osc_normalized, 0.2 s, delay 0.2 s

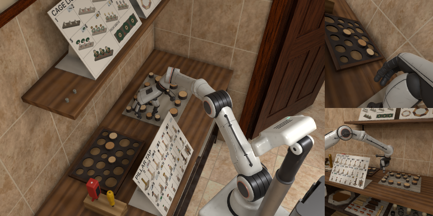R 793 -53 92, 3 3 -100, 55 84 4, 57, tips 21 27 177, 34 105 178, 9 105 178, -14 57 94, -30 55 85. Base. Camera -177 746 1523, 49 -46 -74, -68 -73 1

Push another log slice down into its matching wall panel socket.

[-0.170, -0.185, -0.037, 0.005, 0.003, 0.077, 0.16, 0.000, 0.000, 0.000, 0.000, 0.000, 0.000, 0.000, 0.000, 0.000, 0.000, 0.000, 0.000, 0.000, 0.000, 0.000, 0.000, 0.000, 0.000]
